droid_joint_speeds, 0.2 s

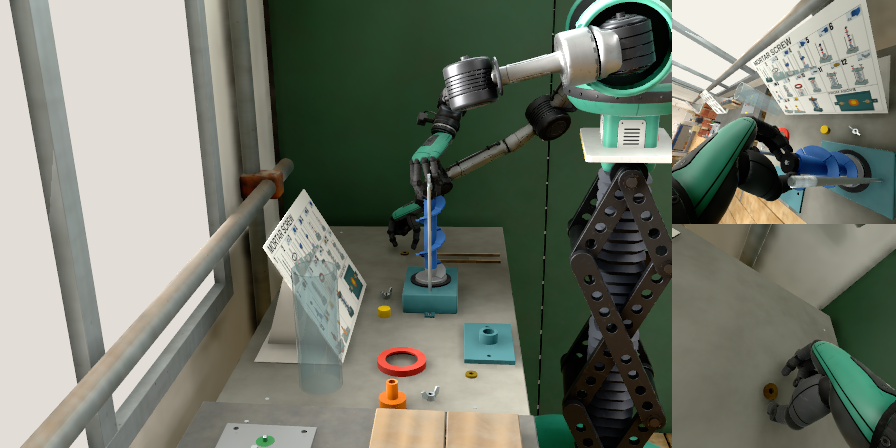R joints 23 24 -42 57 4 -38 54, 524 -261 31, 0 0 -100, 97 -25 0, 26, tips 15 18 124, 15 75 125, 6 43 74, -10 40 66, -21 39 59. L joints 79 11 -103 92 59 -109 129, 405 39 277, -18 14 -97, -63 -77 0, 22, tips 14 -27 124, 24 -66 125, 6 -64 125, -10 -40 66, -21 -39 59. Torso joints 441. Base. Camera 166 1783 795, 25 -91 -32, -97 -25 -5

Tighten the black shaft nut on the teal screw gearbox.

[0.01, -0.01, 0.00, -0.02, 0.00, 0.01, -0.01, 0.73, 0.000, 0.000, 0.000, 0.000, 0.000, 0.000, 0.000, 0.000, 0.000, 0.000, 0.000, 0.000, 0.000, 0.000, 0.000, 0.07, 0.09, -0.11, 0.22, -0.18, 0.18, -0.32, 0.95, 0.007, -0.071, -0.032, -0.006, 0.034, -0.012, -0.003, 0.036, -0.014, 0.000, 0.002, -0.005, 0.000, 0.000, -0.005, 0.000, 0.000, 0.000, 0.00]
